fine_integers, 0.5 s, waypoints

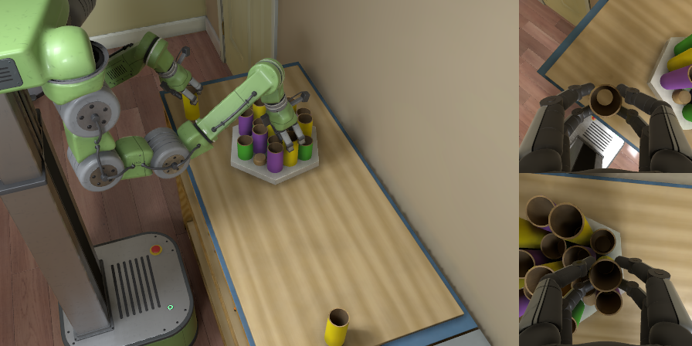R 576 -97 123, 30 2 -95, 12 -99 2, 26, tips 19 -21 146, 18 21 146, -18 22 146, -18 -21 146. L 351 172 139, 38 28 -88, 60 -80 0, 29, tips 18 22 146, 18 -23 146, -18 -23 146, -18 23 146. Base. Camera 146 -1099 1165, 22 64 -74, 95 -32 0
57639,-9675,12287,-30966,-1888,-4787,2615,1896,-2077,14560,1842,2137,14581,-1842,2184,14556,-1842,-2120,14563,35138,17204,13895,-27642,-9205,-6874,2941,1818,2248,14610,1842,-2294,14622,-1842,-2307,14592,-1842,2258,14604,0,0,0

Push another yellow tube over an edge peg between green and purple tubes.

57617,-9647,13062,-30964,-1885,-4753,3387,1913,-2536,14597,1842,2458,14611,-1842,2634,14580,-1842,-2579,14586,37762,14004,18161,-28432,-7461,-7025,1484,1812,1664,14440,1842,-1405,14364,-1842,-1362,14328,-1842,1303,14331,19,-10,-2
